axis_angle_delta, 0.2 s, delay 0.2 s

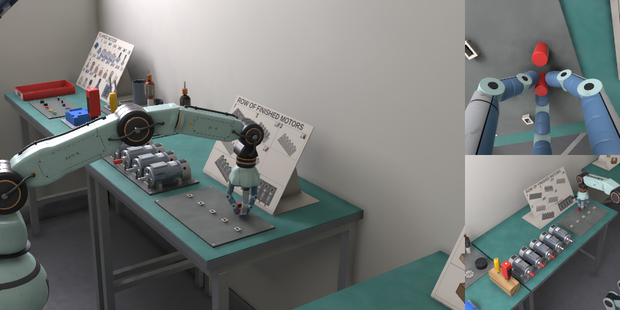R 620 -148 826, -8 0 -100, 57 -82 -5, 10, tips 0 -13 147, 11 7 147, -11 6 146. Base. Camera -421 -1660 1722, 52 78 -36, 83 -55 0

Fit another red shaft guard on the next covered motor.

position: 0.0 0.2 2.5; gripper: 0.0; thumb: 0.0 0.6 -0.3; index: -0.8 -0.5 -0.4; middle: 0.8 -0.5 -0.4
base: 0.0 0.0 0.0
